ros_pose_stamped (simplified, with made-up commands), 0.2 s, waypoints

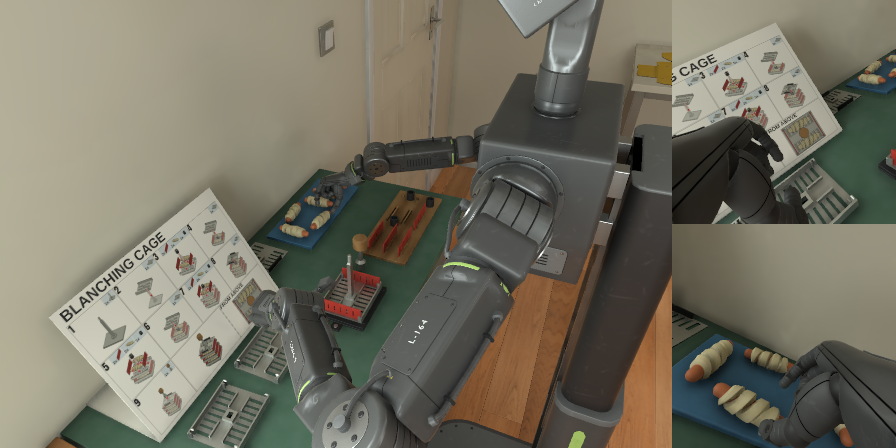R 596 -263 57, 20 29 -94, 98 -12 17, 23, tips 13 14 104, 13 64 105, 5 36 63, -8 33 56, -18 33 50. L 448 204 130, 7 -36 -93, -98 17 -14, 18, tips 14 -18 91, 14 -61 92, 5 -36 62, -8 -34 55, -18 -33 50. Base. Camera 15 759 855, 38 -71 -59, -90 -44 -5
right_pose: {position: {x: 0.5955, y: -0.2632, z: 0.0568}, orientation: {x: -0.727, y: -0.663, z: -0.173, w: 0.040}}
right_gripper: {position: 0.0234}
right_thumb: {thumb_x: 0.0127, thumb_y: 0.0142, thumb_z: 0.1045}
right_index: {index_x: 0.0128, index_y: 0.0642, index_z: 0.1053}
right_middle: {middle_x: 0.0050, middle_y: 0.0362, middle_z: 0.0625}
right_ring: {ring_x: -0.0081, ring_y: 0.0334, ring_z: 0.0555}
right_little: {little_x: -0.0183, little_y: 0.0329, little_z: 0.0503}
left_pose: {position: {x: 0.4477, y: 0.2035, z: 0.1301}, orientation: {x: 0.625, y: -0.758, z: 0.163, w: 0.087}}
left_gripper: {position: 0.0183}
left_thumb: {thumb_x: 0.0141, thumb_y: -0.0180, thumb_z: 0.0909}
left_index: {index_x: 0.0143, index_y: -0.0613, index_z: 0.0920}
left_middle: {middle_x: 0.0050, middle_y: -0.0364, middle_z: 0.0622}
left_ring: {ring_x: -0.0085, ring_y: -0.0335, ring_z: 0.0552}
left_little: {little_x: -0.0181, little_y: -0.0327, little_z: 0.0501}
base: {forward: 0.0000, left: 0.0000, turn_left: 0.000}

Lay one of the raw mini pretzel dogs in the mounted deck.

right_pose: {position: {x: 0.5991, y: -0.2552, z: 0.0349}, orientation: {x: -0.727, y: -0.663, z: -0.173, w: 0.039}}
right_gripper: {position: 0.0230}
right_thumb: {thumb_x: 0.0127, thumb_y: 0.0147, thumb_z: 0.1049}
right_index: {index_x: 0.0127, index_y: 0.0644, index_z: 0.1046}
right_middle: {middle_x: 0.0050, middle_y: 0.0362, middle_z: 0.0626}
right_ring: {ring_x: -0.0089, ring_y: 0.0334, ring_z: 0.0556}
right_little: {little_x: -0.0181, little_y: 0.0329, little_z: 0.0504}
left_pose: {position: {x: 0.4481, y: 0.2041, z: 0.1299}, orientation: {x: 0.625, y: -0.758, z: 0.163, w: 0.087}}
left_gripper: {position: 0.0185}
left_thumb: {thumb_x: 0.0140, thumb_y: -0.0180, thumb_z: 0.0909}
left_index: {index_x: 0.0142, index_y: -0.0615, index_z: 0.0920}
left_middle: {middle_x: 0.0050, middle_y: -0.0366, middle_z: 0.0617}
left_ring: {ring_x: -0.0083, ring_y: -0.0333, ring_z: 0.0543}
left_little: {little_x: -0.0180, little_y: -0.0331, little_z: 0.0499}
base: {forward: -0.0001, left: 0.0001, turn_left: 0.000}
